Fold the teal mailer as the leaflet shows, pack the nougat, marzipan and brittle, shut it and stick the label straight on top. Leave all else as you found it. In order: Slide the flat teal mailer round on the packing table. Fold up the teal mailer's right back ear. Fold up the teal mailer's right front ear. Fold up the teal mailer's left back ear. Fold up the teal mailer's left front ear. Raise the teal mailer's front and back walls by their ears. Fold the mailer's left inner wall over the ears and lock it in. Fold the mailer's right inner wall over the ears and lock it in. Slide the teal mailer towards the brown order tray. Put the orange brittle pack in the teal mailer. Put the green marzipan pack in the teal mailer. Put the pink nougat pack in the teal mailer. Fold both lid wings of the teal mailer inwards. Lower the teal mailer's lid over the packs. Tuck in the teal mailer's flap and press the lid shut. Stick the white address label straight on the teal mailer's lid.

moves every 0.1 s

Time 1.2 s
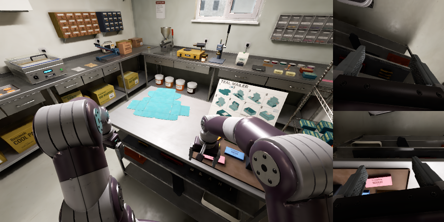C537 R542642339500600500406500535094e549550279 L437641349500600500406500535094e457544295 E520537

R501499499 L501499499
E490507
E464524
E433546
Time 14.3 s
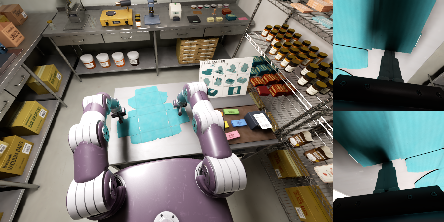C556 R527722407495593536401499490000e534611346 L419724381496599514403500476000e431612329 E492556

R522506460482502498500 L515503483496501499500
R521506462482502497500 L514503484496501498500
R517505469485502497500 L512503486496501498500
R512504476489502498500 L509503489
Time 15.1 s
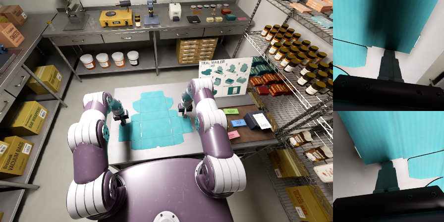C556 R535721390499600509400500494000e537605346 L424722374498600509403500478000e432607329 E492556

R500485501500500500500 L498485499
hold
hold
L500500500
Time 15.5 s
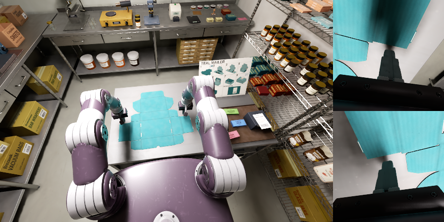C556 R535718391499600509400500494000e537603346 L423718374498600509403500478000e432604329 E492556

R499499499500499500500 L503499498500500500514
R493498502497498500500 L513499494499501500500
R486500505495497499500 L524498488498502500533
R485508506495496499500 L538497483497503499500
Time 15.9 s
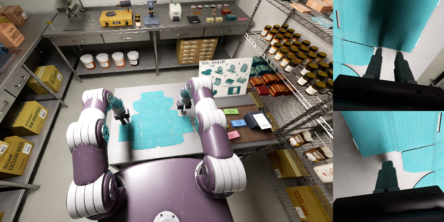C556 R532718392500600505400500491000e535605347 L429718372498600507402500479042e436603329 E492556

R487515505495496500500 L548498478497503499530
R493516502 L553498476497503499500
R499513500 L553499476496503499519
R501506499 L545506479496503499500
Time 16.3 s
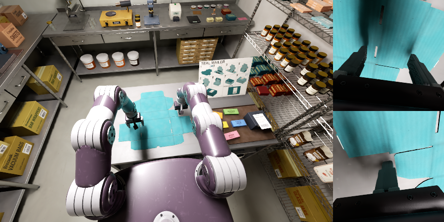C556 R528724394500600500401500487000e533615347 L450718362499600502401499484090e450598329 E492556

L533513485497502499500
L517514493
L505511498
L501508500
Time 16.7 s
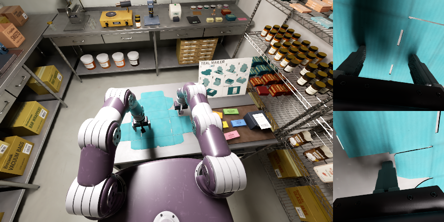C556 R528724395500600500401500487000e533616347 L459723358500600500401500485090e456602330 E492556

L500507499
L500509499
L500511499
hold
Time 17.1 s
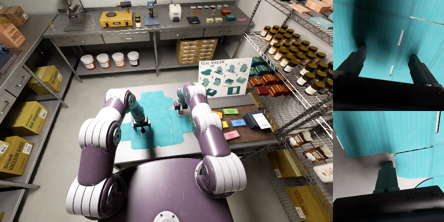C556 R528724396500600501401500487000e533617348 L459724359500600500401500485090e455603331 E492556

hold
R497503499 L500512499
R495502498 L500513499
R493502498
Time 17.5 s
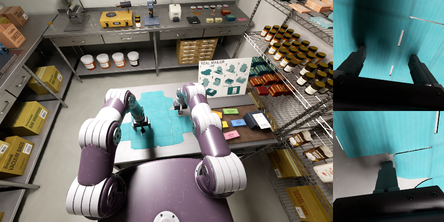C556 R527724396500600500401500487000e532616348 L459724359500600500401500485090e455603331 E492556

R493501499
R495499500
R496496500
R496490500
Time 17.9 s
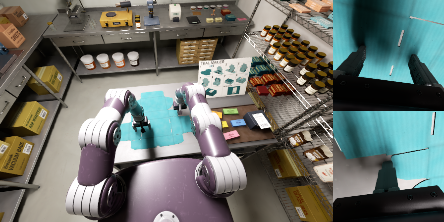C556 R526723395500600500401500487000e531615348 L458724359500600500401500485090e455603331 E492556

R494484500
R490479499
R489478499
R499489501
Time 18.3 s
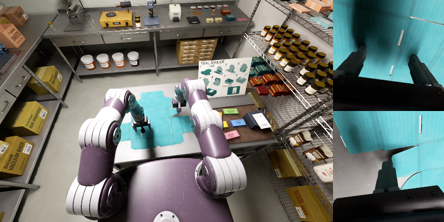C556 R523714395500600501401500487000e529607348 L458724359500600500401500485090e455603331 E492556

R511503503
R513518503
R507529502
R499520501
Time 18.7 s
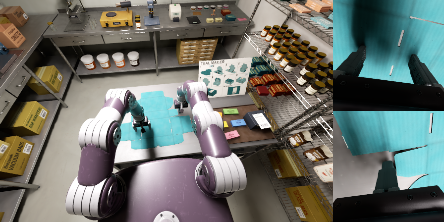C556 R527721395500600500401500487000e532614348 L459724359500600500401500485090e455603331 E492556

R494503500
R490487499
R487478499
R481477499
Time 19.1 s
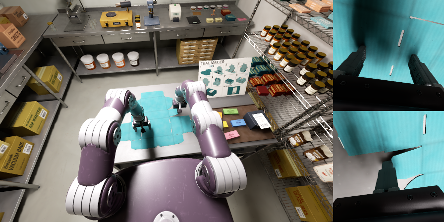C556 R524717395500600500401500487000e530610348 L459724359500600500401500485090e455603331 E492556

R476481498
R470488497
R467496496
R469501497
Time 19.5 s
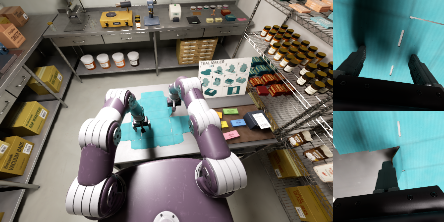C556 R513711393500600500401500487000e523604346 L459724359500600500401500485090e455603331 E492556

R473504497
R477510498
R480514498500500500500
R485517499
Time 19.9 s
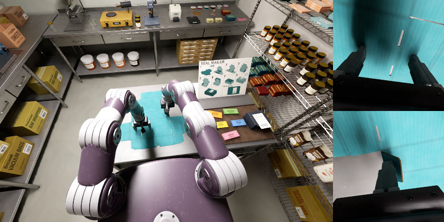C556 R503714392500600500401500487000e517609345 L459724359500600500401500485090e455603331 E492556

R488517499
R493516500
R496512500
R502495500
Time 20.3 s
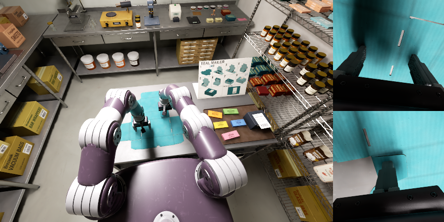C556 R499721391500600500401500487000e515616344 L459724359500600500401500485090e455603331 E492556

R509479498
R525480488
R540490475
R543498463
